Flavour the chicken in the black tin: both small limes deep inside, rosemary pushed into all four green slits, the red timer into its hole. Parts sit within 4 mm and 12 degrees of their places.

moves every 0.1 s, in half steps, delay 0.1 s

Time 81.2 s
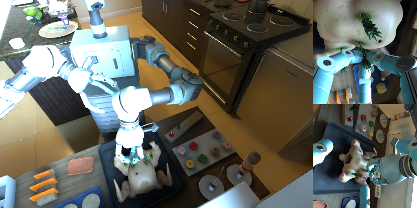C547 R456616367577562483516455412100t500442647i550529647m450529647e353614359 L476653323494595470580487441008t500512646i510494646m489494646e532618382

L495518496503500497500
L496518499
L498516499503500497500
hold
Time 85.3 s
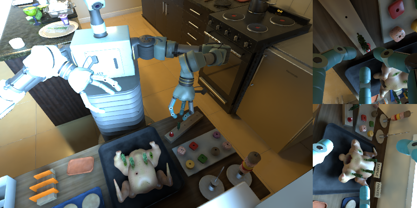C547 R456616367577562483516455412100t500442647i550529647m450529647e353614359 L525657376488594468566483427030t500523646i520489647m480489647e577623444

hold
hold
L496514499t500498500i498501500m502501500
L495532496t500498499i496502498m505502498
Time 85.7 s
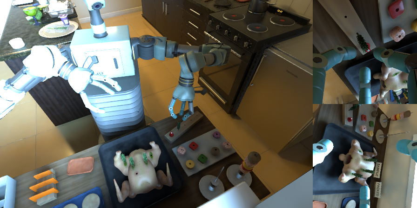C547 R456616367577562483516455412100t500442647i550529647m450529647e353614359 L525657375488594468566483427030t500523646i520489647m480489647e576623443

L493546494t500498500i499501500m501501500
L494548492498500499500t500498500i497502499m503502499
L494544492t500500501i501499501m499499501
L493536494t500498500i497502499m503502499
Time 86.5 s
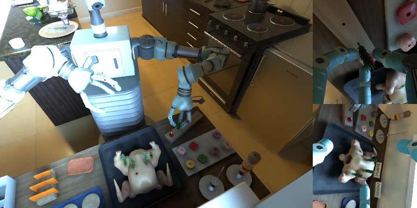C547 R456616367577562483516455412100t500442647i550529647m450529647e353614359 L524669373489594467566483427025t500521647i518490647m483490647e576628443

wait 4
L499496504
hold
hold
L498496501
hold
hold
Lt500495500i495503500m505503500
hold
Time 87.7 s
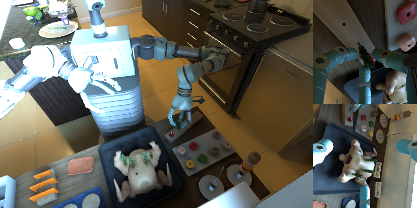C547 R456616367577562483516455412100t500442647i550529647m450529647e353614359 L524669373489594467566483427025t500521646i518490647m483490647e576627444

Lt500495500i495503500m505503500
Lt500495500i495503499m505503499
Lt500495500i495503500m505503500
Lt500501500i495503500m501501500
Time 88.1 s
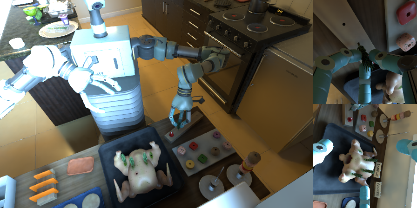C547 R456616367577562483516455412100t500442647i550529647m450529647e353614359 L524669373489594467566483427012t500515647i512493647m488493647e576627444

Lt500498499i498501499m504502498
Lt500494497i494503496m508505495
Lt500492496i493504495m509505494
Lt500493497
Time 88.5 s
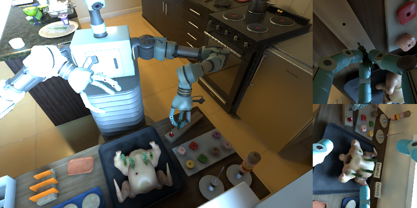C547 R456616367577562483516455412100t500442647i550529647m450529647e353614359 L524669373489594467566483427010t500514647i510494647m489493647e576627444

L498484501m507505496
L498462501
L490436493501500498500
L475420478
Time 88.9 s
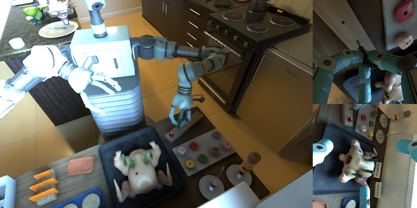C547 R457616367577562483516455412100t500442647i550529647m450529647e353614359 L524665373489594467566483427009t500513646i510494646m489494646e576627443

L457416456
L440424436503500497500
L427438424
L419454415
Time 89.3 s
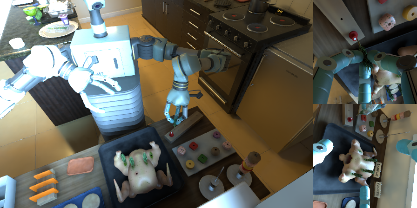C547 R456616367577562483516455412100t500442647i550529647m450529647e353614359 L517652365490594468566483427009t500513646i510494646m489494646e573623430

L416464410501500498500
L414472410501500496500
L414480410
L416488410501500496500
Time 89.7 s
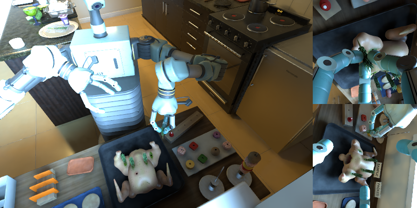C547 R456616367577562483516455412100t500442647i550529647m450529647e353614359 L503647349491595470566483427009t500513646i510494646m489494646e561618408

L430506427
L456528453501500498500t500494497i492505495m507505496
L479536479t500493497i491505495m508506496
hold
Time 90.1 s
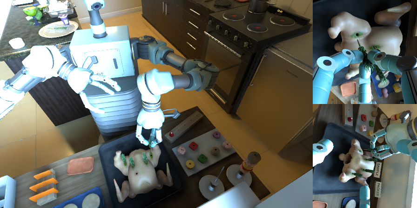C547 R456617367577562483516455412100t500442647i550529647m450529647e353614359 L492649337493596471565483426009t500513646i510494646m489494646e549616395

Lm509506495
Li492505495
L499498502
hold
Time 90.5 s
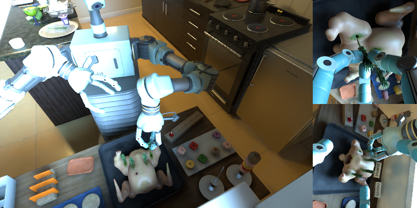C547 R456616367577562483516455412100t500442647i550529647m450529647e353614359 L492651337493595471566483426009t500514646i510494646m489493647e548618394

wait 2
L501502504493500502500t500491496i491506495m509508495
L500508506488500505500i491506494m510508494
L501512504488500505500
L501514504
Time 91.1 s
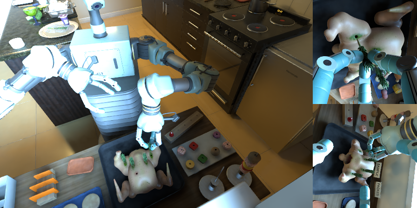C547 R456616367577562483516455412100t500442647i550529647m450529647e353614359 L492652337492594468566481427009t500514647i510495646m489493647e550620395

L499514502
L499516502
L498518501
L499518502
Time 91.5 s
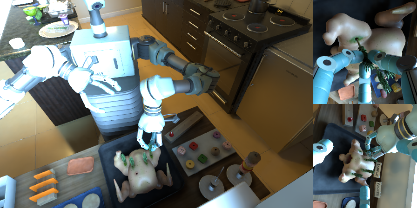C547 R456616367577562483516455412100t500442647i550529647m450529647e353614359 L492655337490593465566480428009t500514647i510495646m489493647e551623396

L499518502
L501516502499500502500
L505514504496500507500
L510510507492502512500
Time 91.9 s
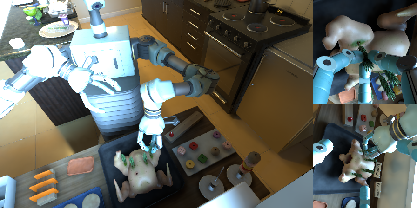C547 R456616367577562483516455412100t500442647i550529647m450529647e353614359 L492658337490593465566480428009t500514647i510495646m489493647e551625397

L516514509492502514500
L516516511492500514500i492505496m510508494
L510518507495500511500
L505518504
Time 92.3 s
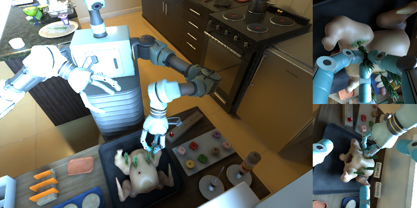C547 R456616367577562483516455412100t500442647i550529647m450529647e353614359 L495660338483590461567481428009t500514647i510495646m489494647e555631402

L499510502
L496502501
L490494497506500495500
L485490495507500490500
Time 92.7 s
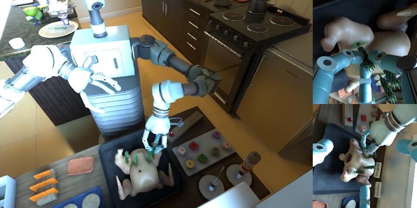C547 R456616367577562483516455412100t500442647i550529647m450529647e353614359 L495661338481589459568482428009t500514647i509495646m489494646e557633404

L481486494509500484500
L478486496510500482500
L484490497
hold
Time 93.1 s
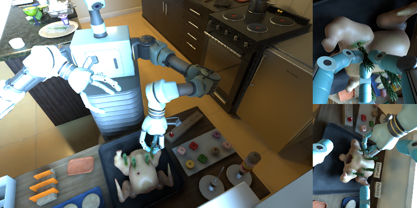C547 R456617367577562483516455412100t500442647i550529647m450529647e353614359 L493659337487592464566481428009t500514647i510495646m489494646e553628399

hold
hold
hold
hold
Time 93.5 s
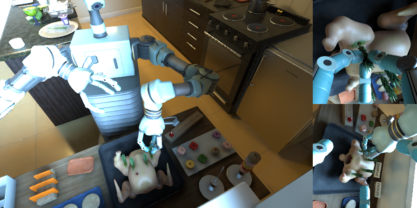C547 R456616367577562483516455412100t500442647i550529647m450529647e353614359 L492659337490593465566480427009t500514647i510495646m489494647e551626397

hold
R493508488500510500500t500510500i493496500m508496500 Lt500495498i496503498m505504497
R490518472501520498500t500513500i490494500m511494500 L499496502t500501500i499500500m501500500
R488534457501532498500i490494500m511494500 Lt500502500i501499500m499499500
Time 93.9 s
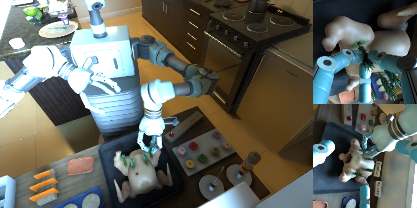C547 R456617366576562481514455412091t500447647i547527647m453527647e353614359 L492659337490593465566480427010t500514647i510495646m489493647e551626397

R491544447502540499500t500508500i490494500m510494500 L499494502t500503500i502499500m498499500
R500556446502544499500t500511500i490494500m510494500 L499486504t500503500i503498500m497499500
R510564447503548497500t500512500i489494500m510494500 L500474506t500507500i508495500m493496500
R523570457503548497500t500512500i489494500m510494500 L502462509
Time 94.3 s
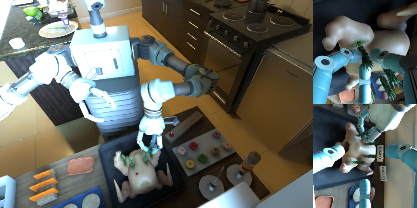C547 R455625356571561465493457410063t500461647i534520647m466520647e352617359 L492658337490593465566480427017t500518647i513493646m486492647e552626397

R535572467503548497500t500504499i495497499m505497499 L504456514i506497500
R547572481502548499500t500503500i497498500m502499500 L513448527504500499500
R557568492502548499500t500503499i497498499m502499499e599460484 L527446543509500497500i502499500
R563560504501546498500t500506499i493496498m506496499e612390496 L548468564518500495500
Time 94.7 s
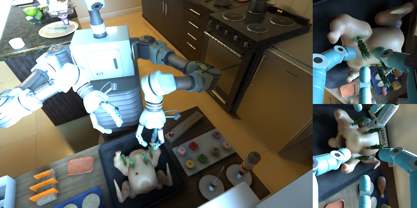C547 R461639350559562447467459415046t500469647i527515647m473516646e362619356 L494650339490593466566481427029t500523647i519489646m480489647e552621398

R563552513501544498500t500501500i498499500m501499500e626352513 L564498580523500492500
R552538515501538498500t500503499i495497499m505498499e619374521 L574522589528500492500
R539528516502530499500t500498501i503502501m499501501e598422521 L576532589529500492500
R520516510502518499500e559464513 L569544583529500492500
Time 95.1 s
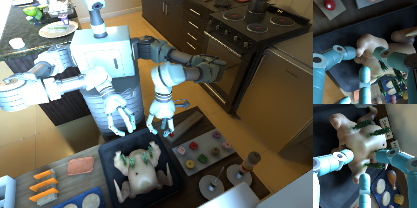C547 R472647351545561435447459426037t500473646i522513646m477514646e382599357 L505650353494598479565488425030t500523647i520489646m480489647e559617405

R507506506i503502501e527488506 L560554572527500493500
L539558551518500495500
L522554530
L509536513
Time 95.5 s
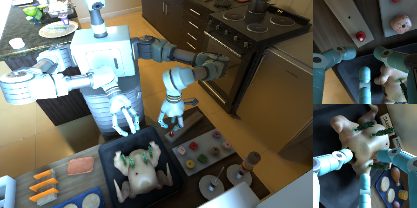C547 R473649352541562433442460428042t500471647i525515647m475514647e390594359 L515660365497600493565496424030t500523647i520489646m480489647e565619415

hold
hold
L498498501
hold
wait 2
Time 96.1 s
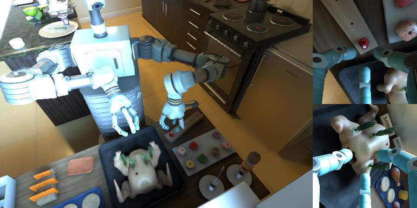C547 R473649352541562433443460428042t500471647i525515647m475514647e390594359 L516663366497600493565497424030t500523647i520489646m480489647e566621416

Rt500505500i496498500m503498500 L498516501500498500500t500498499m502501499
Rt500509500i493496500m507496500 L496532501501498498500i499501500m501500499
Rt500504498i495497498m505497498 L496548501t500499500
Rt500503500i498499500m502499500 L494548500501498498500
Rt500504500i496498500m504498500 L496546499
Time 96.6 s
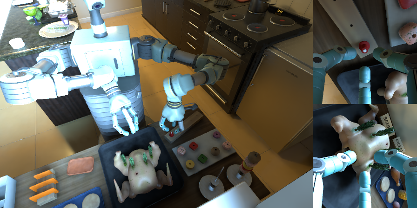C547 R473649352541562433443460428030t500477646i520512646m480512646e390594359 L515668365498600493566497425028t500522646i520489646m482489646e566624416

Rt500503501i498498501m502499501 L496538501
Rt500503500i496498500m504498500 L498524501
Rt500503499i497498499m503498499
Rt500501500i499499500m502499500
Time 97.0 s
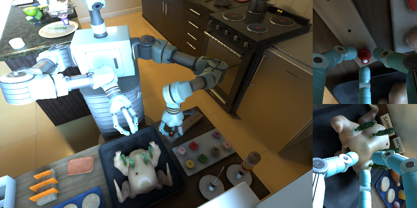C547 R473649352541562433443460428024t500480647i517510647m483510646e390594359 L515676365498600494566497425028t500522647i519489646m481489646e566628417

Rt500503499i497498499m503498499
Rt500499500i501500500m499500500
Rt500500501i500500501m499500501
Rt500503501i497499501m503498501 Lt500495500i496502500m503502500
hold
Rt500506500i495497500m505497500 Lt500495500i496502500
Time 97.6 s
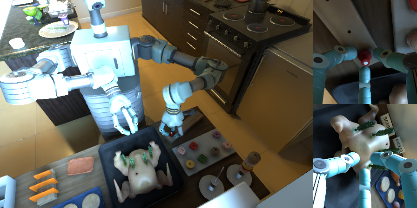C547 R473649352541562433443460428019t500483647i515509647m485509647e390594359 L515676365498600494566496425026t500521647i519490646m482489646e566628417

Rt500506500i495497500m505497500 Lt500495500i496502500m503502500
Rt500506500i495497500m505497500 Lt500495500i496502500m503502500
Rt500506500i495497500m505497500 Lt500495500i496502500m503502500
Rt500506500i495497500m505497500 Lt500495500i496502500m503502500
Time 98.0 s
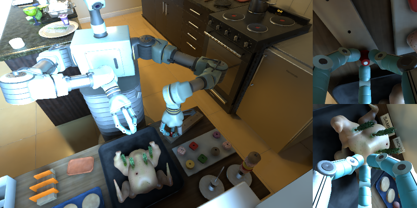C547 R473649352541562433443460428005t500490647i509506647m491505647e390594359 L515676365498600494566496425015t500514647i514492647m486491646e566628417

Rt500503499i496498498m504498498 Lt500499500i496502500m503502500
Rt500505497i493496496m507496496 Li498501500m499500500
Rt500506497m507496496 Lt500493497i493504496m507504497
Lt500487493i487508491m514508492
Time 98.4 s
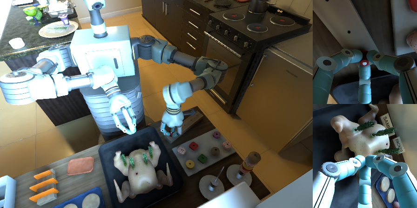C547 R473649352541562433443460428000t500493647i507504647m493504647e390594359 L515676365498600494566496425011t500512647i511494647m487492647e566628417

hold
L498484501t500489494
L498460501
L499436483500504500500m513508492
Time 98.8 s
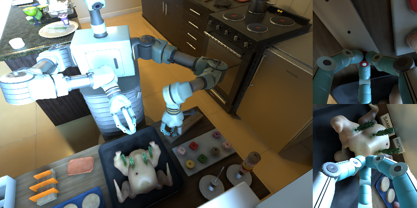C547 R473649352541562433443460428000t500494647i506504647m493504647e390594359 L515676365498600494566496425007t500510646i510494646m488493646e566628417

L499422454500514500500
Ri494496497 L495420425500522500500i487508492
Rt500505498 L489422405499528498500t500489494m514509491
L477424397499532498500i486508491
